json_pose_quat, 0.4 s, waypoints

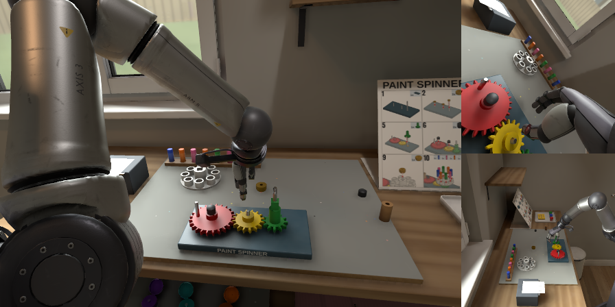R 346 -405 102, 0 1 -100, 97 -26 0, 31, tips 12 18 105, 20 61 105, 6 61 105, -8 34 55. Base. Camera -146 -245 435, 87 -25 -43, -30 -95 -6
{"arm": {"position": [0.346, -0.405, 0.102], "rotation": [0.003, -0.792, -0.610, -0.001], "gripper": 0.031, "thumb": [0.012, 0.018, 0.105], "index": [0.020, 0.061, 0.105], "middle": [0.006, 0.061, 0.105], "ring": [-0.008, 0.034, 0.055]}, "base": [0.000, 0.000, 0.000]}

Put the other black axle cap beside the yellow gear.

{"arm": {"position": [0.334, -0.588, 0.093], "rotation": [0.001, -0.867, -0.498, 0.001], "index": [0.020, 0.062, 0.105]}}
